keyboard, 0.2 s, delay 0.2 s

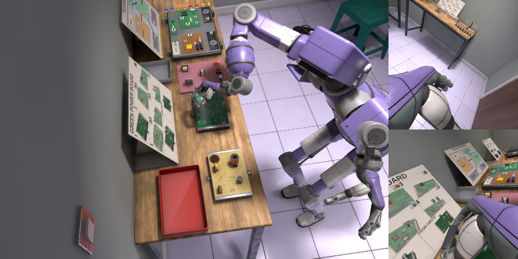R -76 1055 914, -71 64 -30, -39 0 92, 29, tips 15 16 124, 15 75 125, 7 45 63, -10 43 56. L 326 836 302, -70 57 -44, -68 -34 65, 96, tips 15 12 123, 21 -106 124, 4 -106 125, -13 -107 122. Base. Camera 1197, -6 81 58, 100 8 0

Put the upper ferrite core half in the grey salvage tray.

R> a16 w46 q1 x16
